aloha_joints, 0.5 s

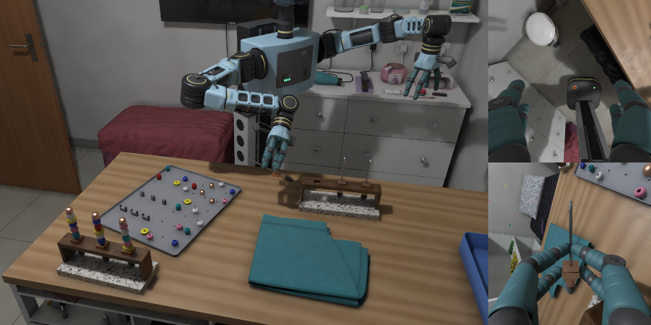R joints 94 77 -106 132 -150 103 89, 451 -422 1003, 45 -70 -56, -60 22 -77, 0, tips 19 -6 131, 19 9 131, -19 19 131, -19 -17 130. L joints 113 27 -95 63 -75 104 -53, 562 184 1139, 0 0 -100, 0 -100 0, 112, tips 19 66 131, 19 -66 131, -19 -66 131, -19 66 131. Torso joints 695. Base. Camera 1225 -1138 1657, -67 53 -52, 62 78 0
[1.967, 0.479, -1.658, 1.099, -1.301, 1.815, -0.933, 1.00, 0.019, 0.066, 0.131, 0.019, -0.066, 0.131, -0.019, -0.066, 0.131, -0.019, 0.066, 0.131, 1.637, 1.348, -1.849, 2.312, -2.611, 1.804, 1.548, 0.00, 0.019, -0.006, 0.131, 0.019, 0.009, 0.131, -0.019, 0.019, 0.131, -0.019, -0.017, 0.130, 0.695, 0.000, 0.000, 0.000]

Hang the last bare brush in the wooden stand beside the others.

[1.973, 0.480, -1.659, 1.101, -1.296, 1.818, -0.931, 1.00, 0.019, 0.066, 0.131, 0.019, -0.066, 0.131, -0.019, -0.066, 0.131, -0.019, 0.066, 0.131, 1.976, 0.536, -2.309, 2.068, -2.337, 2.017, 1.138, 0.00, 0.019, 0.006, 0.125, 0.019, -0.007, 0.122, -0.019, 0.003, 0.125, -0.019, -0.002, 0.124, 0.694, 0.000, 0.000, 0.000]
